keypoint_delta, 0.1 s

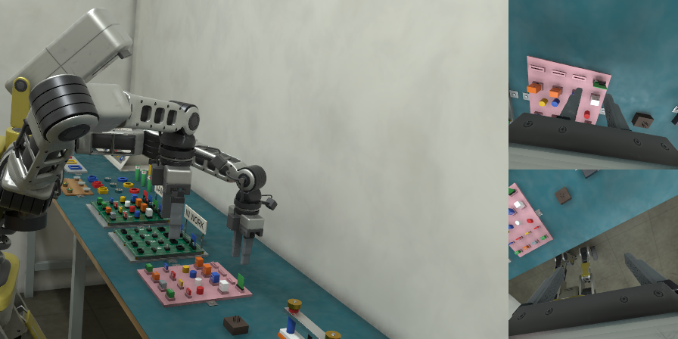R -117 412 1172, 0 100 0, 26 0 -97, 110. L 37 598 1500, -1 100 0, 48 0 -88, 41. Base. Camera 695, 3 24 97, 99 -12 0

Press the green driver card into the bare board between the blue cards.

R500500500 L507524488503500500503500500 B500500500
